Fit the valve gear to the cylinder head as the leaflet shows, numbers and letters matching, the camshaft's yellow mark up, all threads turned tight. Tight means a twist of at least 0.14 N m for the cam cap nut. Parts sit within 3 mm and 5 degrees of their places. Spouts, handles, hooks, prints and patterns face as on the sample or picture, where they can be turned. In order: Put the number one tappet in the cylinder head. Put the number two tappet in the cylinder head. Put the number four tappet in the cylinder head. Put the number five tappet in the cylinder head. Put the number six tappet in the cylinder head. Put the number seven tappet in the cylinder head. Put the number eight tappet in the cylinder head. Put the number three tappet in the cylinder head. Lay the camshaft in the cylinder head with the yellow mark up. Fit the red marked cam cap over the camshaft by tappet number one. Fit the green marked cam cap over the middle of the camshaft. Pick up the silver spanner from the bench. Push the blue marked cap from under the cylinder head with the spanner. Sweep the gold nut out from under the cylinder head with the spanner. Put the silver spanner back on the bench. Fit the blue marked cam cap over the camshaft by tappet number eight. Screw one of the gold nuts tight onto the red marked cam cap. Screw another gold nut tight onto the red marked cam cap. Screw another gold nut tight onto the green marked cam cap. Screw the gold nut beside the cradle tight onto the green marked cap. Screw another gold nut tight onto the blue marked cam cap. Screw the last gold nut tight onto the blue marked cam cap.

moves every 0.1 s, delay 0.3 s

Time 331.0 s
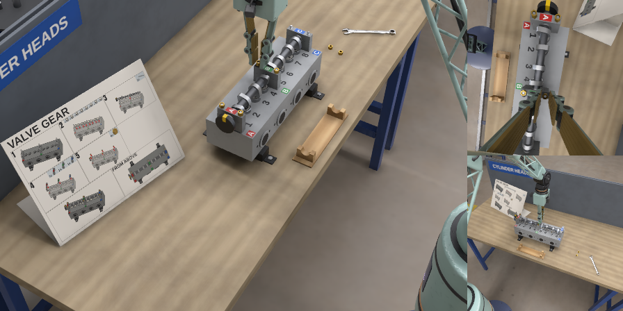C547 R514804626500600500407500536020e579649559

R500500500500500500500
R500500500500510500500
R500500500500524500500
R500500500500536500500
R500500500500540500500
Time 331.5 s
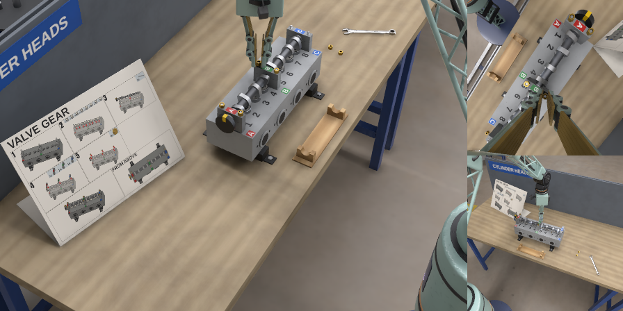C547 R514804626500600500401500511012e579649559

R500500500500540500500
R500500500500540500500
R500500500500540500500
R500500500500540500500
R500500500500540500500
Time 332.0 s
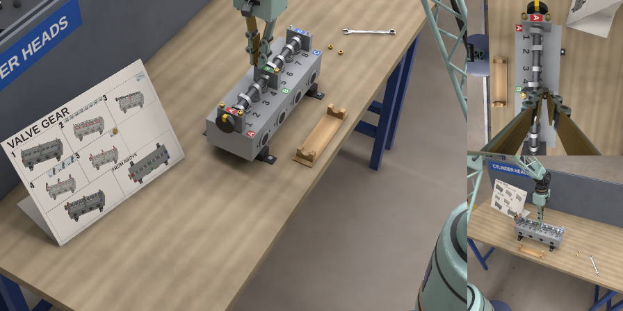C547 R514804626500600500430500571011e579649559

R500500500500540500500
R500500500500540500500
R500500500500541500500
R500500500500541500500
R500500500500540500500
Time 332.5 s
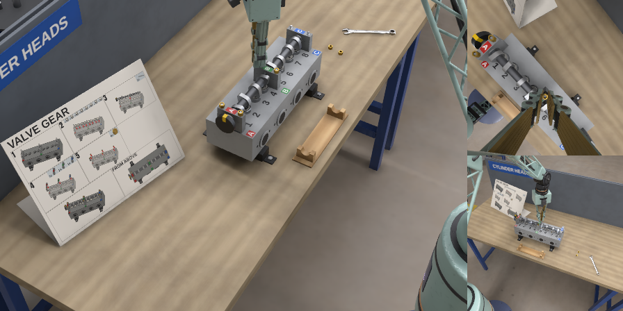C547 R513804626500600500491500600011e579649559

R500500500500540500500
R500500500500540500500
R500500500500540500500
R500500500500540500500
R500500500500540500500
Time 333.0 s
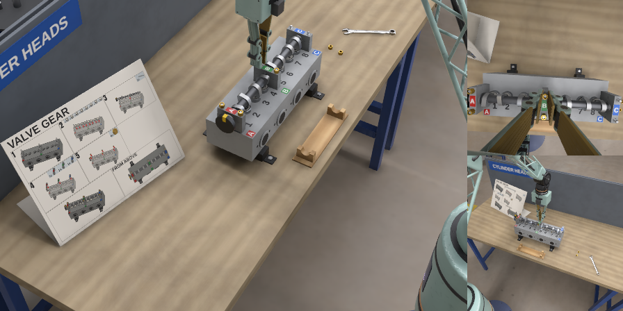C547 R514805626500600500569500572011e579649559

R500500500500540500500
R500500500500540500500
R500500500500540500500
R500500500500540500500
R500500500500540500500
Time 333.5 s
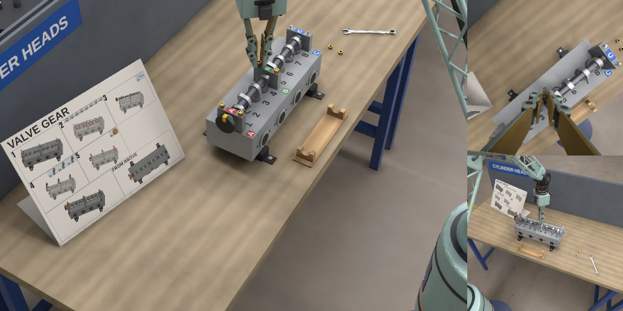C547 R514805626500600500600500503011e579649558

R500500500500540500500
R500500500500540500500
R500500500500540500500
R500500500499540500500
R500500500500540500500
